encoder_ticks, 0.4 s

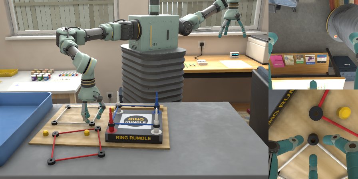R joints 87 81 -104 91 -115 87 -87, 393 -536 49, 0 0 -100, -32 -95 0, 44, tips 0 -30 146, 26 15 147, -26 15 147. L joints -6 114 33 125 -96 119 -85, 299 394 328, 0 -1 -100, 0 -100 1, 142, tips 0 82 147, 71 -41 147, -71 -41 147. Torso joints 341. Base. Camera 1346 -809 528, -83 43 -34, 47 88 -2
3033,2972,870,3079,742,3034,1056,44,0,-30,146,26,15,147,-26,15,147,1974,3347,2424,3465,951,3396,1076,142,0,82,147,71,-41,147,-71,-41,147,341,0,0,2048

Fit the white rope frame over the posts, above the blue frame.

2991,2958,866,3064,760,2976,1079,44,0,-30,146,26,15,147,-26,15,147,1975,3347,2424,3465,951,3397,1076,142,0,82,147,71,-41,147,-71,-41,147,341,0,0,2048
